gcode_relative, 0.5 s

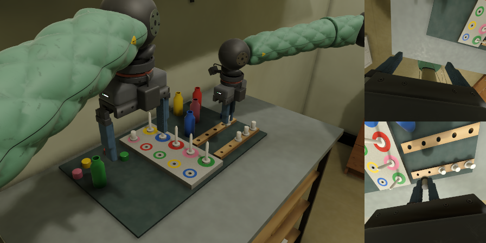R 677 -190 130, 0 0 -100, 0 -100 0, 14. L 595 238 302, 0 0 -100, 0 -100 0, 110. Base. Camera 236 523 610, 57 -64 -51, -74 -67 1

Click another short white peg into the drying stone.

T1 G91 G1 X79.8 Y80.9 Z9.8 A0.0 B0.1 C0.0 S0.2
T2 G91 G1 X1.0 Y1.4 Z-0.8
